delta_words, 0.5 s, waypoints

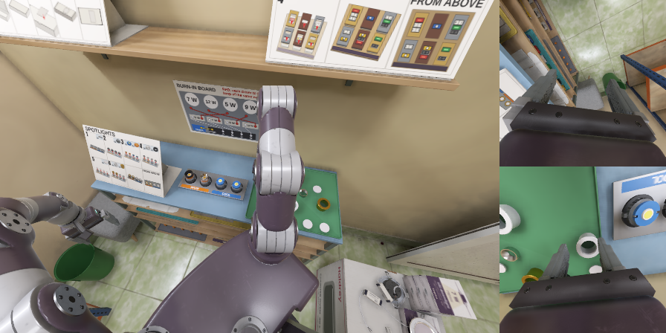R 62 726 467, -1 100 0, -97 -1 23, 55. L -569 688 210, 0 100 0, -74 0 -67, 94. Base. Head -42 53. Camera 817, 0 80 60, 100 0 0

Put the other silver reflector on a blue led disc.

R right 206 down 6 near 25 tipaway 0 L right 0 tipaway 0 B500500500 E501500
